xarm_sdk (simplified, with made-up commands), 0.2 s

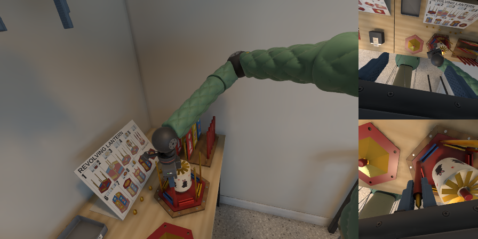R 605 -227 177, 0 0 -100, 53 -85 0, 14. L 737 -65 746, 0 0 -100, 0 -100 0, 110. Base. Camera 350 162 710, 39 -79 -48, -92 -39 -9
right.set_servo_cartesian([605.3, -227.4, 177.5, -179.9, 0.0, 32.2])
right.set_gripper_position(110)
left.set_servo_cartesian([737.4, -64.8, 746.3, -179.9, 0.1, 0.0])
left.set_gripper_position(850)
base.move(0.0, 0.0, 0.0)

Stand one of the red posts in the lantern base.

right.set_servo_cartesian([605.2, -228.0, 176.9, -179.8, 0.0, 32.1])
right.set_gripper_position(234)
left.set_servo_cartesian([737.5, -64.8, 746.4, -179.9, 0.2, 0.0])
